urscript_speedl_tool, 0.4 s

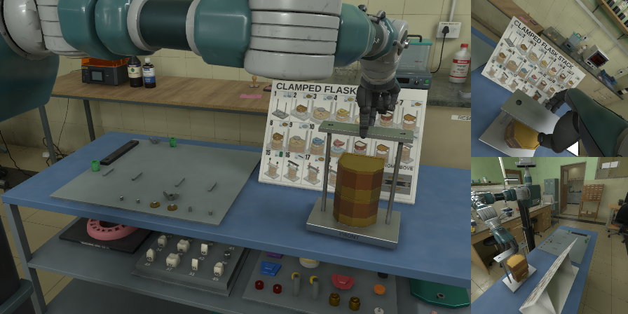R 271 296 796, -1 100 -1, 40 1 92, 46, tips 15 15 124, 24 76 125, 6 76 125, -10 42 56, -22 41 51. Base. Camera 1397, -1 41 91, 100 2 0

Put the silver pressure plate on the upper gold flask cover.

speedl(in_tool([-0.001, 0.001, 0.063, 0.00, 0.00, 0.00]), a=5)
rq_move(172)
set_thumb([0.000, 0.000, 0.000])
set_index([0.000, 0.000, 0.000])
set_middle([0.000, 0.000, 0.000])
set_ring([0.000, 0.000, 0.000])
set_little([0.000, 0.000, 0.000])
set_base([0.000, 0.000, 0.000])
